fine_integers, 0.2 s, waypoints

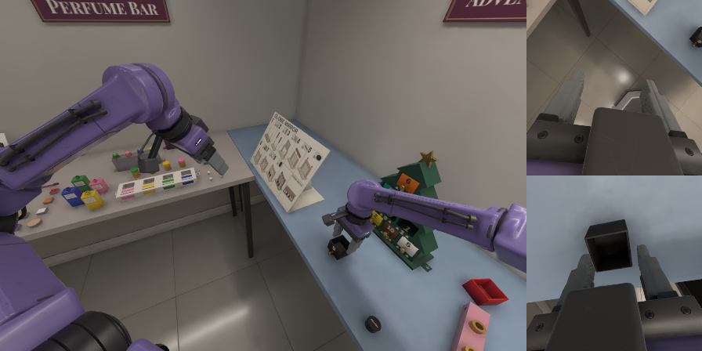R 553 -76 918, 0 0 -100, -70 -71 0, 56. L 439 299 1199, 45 -12 -88, -25 -97 0, 72. Base. Camera 130 33 1468, 72 30 -62, 38 -93 0
55295,-7625,91752,29053,-11938,4,5569,43944,29929,119911,29654,-3808,7378,7214,0,0,0

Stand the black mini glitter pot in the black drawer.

51894,-9561,93039,29108,-11952,-103,5565,43900,29877,119943,29658,-3807,7382,7214,-2,0,4
